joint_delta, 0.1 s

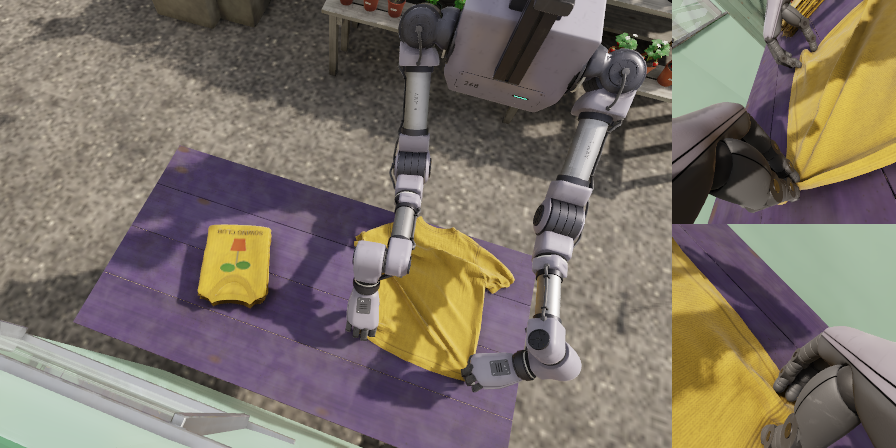R joints 35 -14 72 -5 -69 -11, 666 -128 17, 2 1 -100, 96 27 2, 32, tips 15 21 125, 22 68 125, 5 69 125, -13 69 122, -33 69 109. L joints 53 1 47 42 -78 -78, 703 153 30, 20 -10 -97, -28 95 -16, 0, tips 14 -39 126, 21 -50 126, 5 -49 126, -11 -47 121, -28 -49 109. Torso joints 391. Base. Camera 909 -146 1138, -39 -13 -91, -33 94 1

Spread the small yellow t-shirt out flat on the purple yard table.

R495500500502508498468t504533488i498482495m500489496r501493500l501493500 L499500502500499501500t505469486i499515493m500509495r500499500l500500500 B500500500
